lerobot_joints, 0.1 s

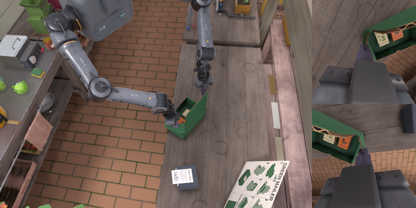R joints 64 14 -98 62 -50 -17 92, 560 -49 195, 20 16 -97, 64 -77 1, 2. L joints 68 38 -107 79 -42 -14 98, 536 227 194, 23 -12 -97, -49 -87 -1, 2. Torso joints 759. Base. Camera 995 -475 1408, -43 31 -85, 69 72 -9
{"right_j1.pos": 64.4, "right_j2.pos": 13.7, "right_j3.pos": -98.5, "right_j4.pos": 61.6, "right_j5.pos": -49.9, "right_j6.pos": -16.6, "right_j7.pos": 92.4, "right_grip.pos": 2, "left_j1.pos": 68.3, "left_j2.pos": 37.9, "left_j3.pos": -107.2, "left_j4.pos": 79.3, "left_j5.pos": -41.5, "left_j6.pos": -14.2, "left_j7.pos": 97.6, "left_grip.pos": 2, "t1.pos": 759.2, "forward.pos": 0.0, "left.pos": 0.0, "turn_left.pos": 0.0}

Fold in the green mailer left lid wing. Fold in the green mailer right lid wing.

{"right_j1.pos": 62.7, "right_j2.pos": 13.2, "right_j3.pos": -96.0, "right_j4.pos": 62.5, "right_j5.pos": -51.1, "right_j6.pos": -21.5, "right_j7.pos": 100.8, "right_grip.pos": 0, "left_j1.pos": 67.7, "left_j2.pos": 37.0, "left_j3.pos": -106.5, "left_j4.pos": 80.5, "left_j5.pos": -42.6, "left_j6.pos": -18.0, "left_j7.pos": 107.6, "left_grip.pos": 0, "t1.pos": 759.5, "forward.pos": 0.0, "left.pos": 0.0, "turn_left.pos": 0.0}
